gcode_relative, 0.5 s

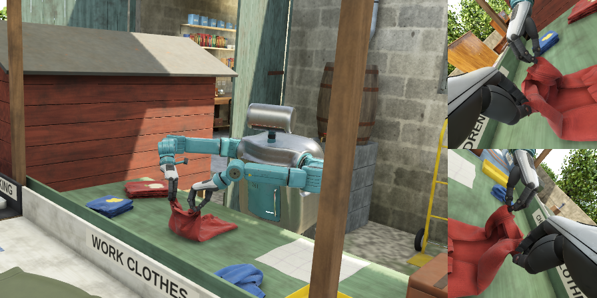R 631 -75 140, 10 17 -98, 50 84 20, 0, tips 16 43 123, 19 58 125, 4 52 123. L 628 76 141, 11 -17 -98, -53 82 -20, 0, tips 15 -44 122, 18 -57 125, 4 -50 123. Base. Camera 1706 1308 718, -68 -70 -20, -72 69 6

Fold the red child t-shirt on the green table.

T2 G91 G1 X0.4 Y0.3 Z-0.2 A-0.2 B-0.2 C0.5 S0.0
M100 (base) -112.6 -8.2 0.0
